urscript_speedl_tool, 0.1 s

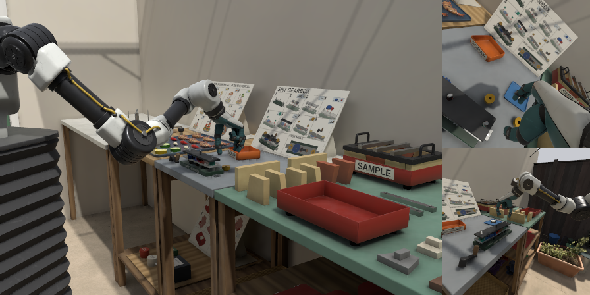R 20 296 1409, 0 100 1, 80 -1 60, 55, tips 15 12 124, 24 82 126, 6 82 125, -10 41 62, -22 40 56. Base. Camera 386, 0 20 98, 100 1 0

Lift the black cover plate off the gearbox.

speedl(in_tool([0.228, -0.061, -0.021, 0.01, -0.03, 0.20]), a=5)
rq_move(105)
set_thumb([0.003, -0.011, 0.000])
set_index([0.000, 0.000, 0.000])
set_middle([0.000, 0.000, 0.000])
set_ring([0.000, 0.000, 0.012])
set_little([-0.002, 0.000, 0.015])
set_base([0.000, 0.000, 0.00])
